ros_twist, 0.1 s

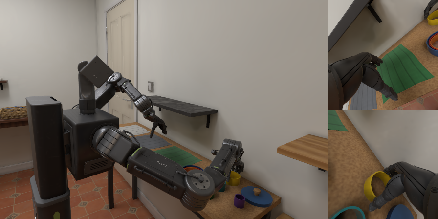R 589 -376 33, 0 0 -100, 97 25 0, 81, tips 12 -12 103, 18 90 104, 3 90 105, -10 91 101, -24 89 85. L 415 -24 171, 0 0 -100, -100 0 0, 81, tips 13 10 103, 18 -89 104, 3 -90 105, -11 -90 102, -24 -88 86. Base. Camera -205 -803 519, 63 75 -20, 77 -64 3

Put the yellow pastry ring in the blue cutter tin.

right_twist: {linear: {x: 0.004, y: -0.004, z: -0.007}, angular: {x: 0.00, y: 0.00, z: 0.00}}
right_gripper: {position: 0.081}
right_thumb: {thumb_x: 0.000, thumb_y: 0.000, thumb_z: 0.000}
right_index: {index_x: 0.000, index_y: 0.000, index_z: 0.000}
right_middle: {middle_x: 0.000, middle_y: 0.000, middle_z: 0.000}
right_ring: {ring_x: 0.000, ring_y: 0.000, ring_z: 0.000}
right_little: {little_x: 0.000, little_y: 0.000, little_z: 0.000}
left_twist: {linear: {x: 0.000, y: 0.000, z: 0.000}, angular: {x: 0.00, y: 0.00, z: 0.00}}
left_gripper: {position: 0.081}
left_thumb: {thumb_x: 0.000, thumb_y: 0.000, thumb_z: 0.000}
left_index: {index_x: 0.000, index_y: 0.000, index_z: 0.000}
left_middle: {middle_x: 0.000, middle_y: 0.000, middle_z: 0.000}
left_ring: {ring_x: 0.000, ring_y: 0.000, ring_z: 0.000}
left_little: {little_x: 0.000, little_y: 0.000, little_z: 0.000}
cmd_vel: {linear: {x: 0.000, y: 0.000}, angular: {z: 0.00}}
